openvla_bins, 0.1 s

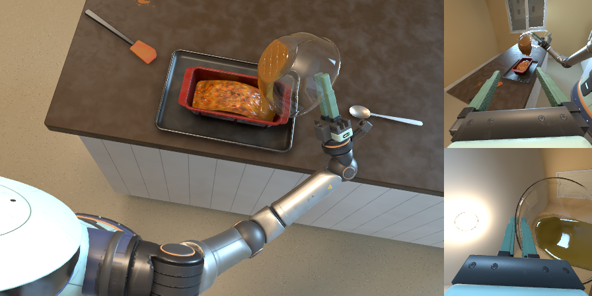R 217 -148 932, -31 -85 -42, -43 -27 86, 10. L -465 -131 839, 93 -19 31, 29 91 -30, 80. Camera 1995, 6 -36 -93

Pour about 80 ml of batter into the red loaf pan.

127 127 127 127 130 127 0 128 128 128 128 128 128 255
